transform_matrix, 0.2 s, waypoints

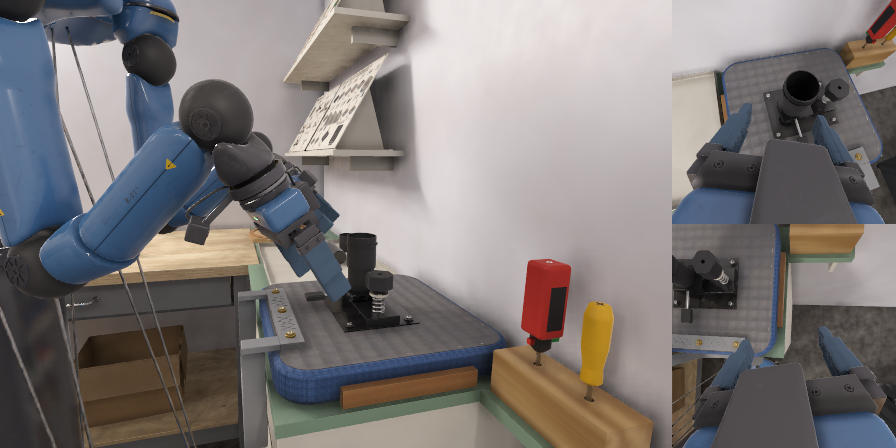R 482 -265 220, 47 23 -85, 44 -90 0, 94. L 499 90 232, 72 -9 -69, -16 -99 -5, 88. Base. Camera 491 -733 368, 3 98 -17, 100 -3 1
right matrix: 0.764 0.438 0.474 0.482 0.375 -0.899 0.227 -0.265 0.526 0.004 -0.851 0.220; gripper: 0.094
left matrix: 0.672 -0.164 0.722 0.499 -0.147 -0.985 -0.086 0.090 0.726 -0.048 -0.686 0.232; gripper: 0.088
base: 0.000 0.000 0.000

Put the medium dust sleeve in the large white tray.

right matrix: 0.764 0.438 0.474 0.482 0.374 -0.899 0.228 -0.265 0.526 0.004 -0.851 0.220
left matrix: 0.642 -0.114 0.758 0.522 -0.076 -0.993 -0.085 0.062 0.762 -0.003 -0.647 0.227
